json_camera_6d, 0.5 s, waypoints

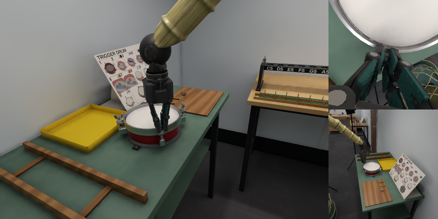R -12 46 641, 5 90 44, 97 -15 19, 9. Base. Camera 417, -6 -90 -44
{"arm": {"position": [-0.012, 0.046, 0.641], "rotation": [-0.240, -0.415, 0.877, 0.969, -0.153, 0.193], "gripper": 0.009}, "base": [0.000, 0.000, 0.000]}

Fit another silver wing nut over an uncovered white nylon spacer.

{"arm": {"position": [-0.012, 0.048, 0.644], "rotation": [-0.188, -0.424, 0.886, 0.981, -0.129, 0.146], "gripper": 0.022}, "base": [0.000, 0.000, 0.000]}
